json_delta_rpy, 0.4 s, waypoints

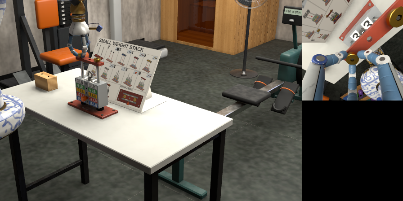R 493 -91 259, -1 -1 -100, -98 -22 1, 26, tips 0 -21 146, 18 10 146, -18 10 146. Base. Camera -611 -1532 773, 68 62 -39, 67 -74 0

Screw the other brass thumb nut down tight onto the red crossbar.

{"arm": {"position": {"x": -1.3, "y": -0.9, "z": 2.3}, "rotation": {"roll": 0.4, "pitch": 0.1, "yaw": 34.8}, "grip": 0.25, "thumb": {"thumb_x": 0.0, "thumb_y": -6.6, "thumb_z": 0.4}, "index": {"index_x": 5.9, "index_y": 3.7, "index_z": 0.1}, "middle": {"middle_x": -6.1, "middle_y": 3.2, "middle_z": 0.2}}, "base": {"forward": -0.1, "left": 0.1, "turn_left": 0.0}}
